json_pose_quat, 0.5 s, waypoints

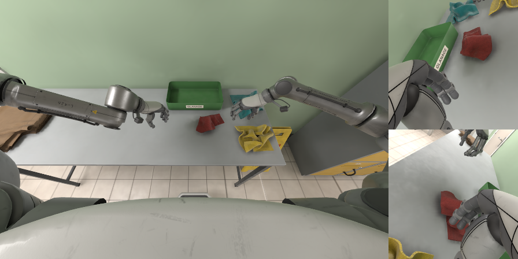R 550 -255 907, 1 4 -100, 9 100 4, 67, tips 12 11 134, 25 93 136, 6 95 136, -11 93 132. L 501 175 929, -6 6 -100, -70 71 9, 50, tips 13 -18 134, 25 -84 135, 7 -84 135, -12 -84 132. Base. Head 0 57. Camera 125 0 1455, 54 0 -84, 0 -100 0
{"right": {"position": [0.550, -0.255, 0.907], "rotation": [0.002, 0.043, 0.999, 0.022], "gripper": 0.067, "thumb": [0.012, 0.011, 0.134], "index": [0.025, 0.093, 0.136], "middle": [0.006, 0.095, 0.136], "ring": [-0.011, 0.093, 0.132]}, "left": {"position": [0.501, 0.175, 0.929], "rotation": [0.017, 0.381, -0.923, -0.041], "gripper": 0.050, "thumb": [0.013, -0.018, 0.134], "index": [0.025, -0.084, 0.135], "middle": [0.007, -0.084, 0.135], "ring": [-0.012, -0.084, 0.132]}, "base": [0.000, 0.000, 0.000], "head": [0.001, 0.999]}

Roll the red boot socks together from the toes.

{"right": {"position": [0.575, -0.081, 0.886], "rotation": [0.004, -0.054, 0.999, 0.001], "gripper": 0.065, "thumb": [0.012, 0.010, 0.134], "index": [0.025, 0.092, 0.136], "middle": [0.006, 0.091, 0.135]}, "left": {"position": [0.501, 0.176, 0.929], "gripper": 0.049, "thumb": [0.013, -0.018, 0.133], "index": [0.024, -0.084, 0.135], "middle": [0.007, -0.084, 0.136], "ring": [-0.012, -0.085, 0.132]}, "head": [0.002, 0.998]}
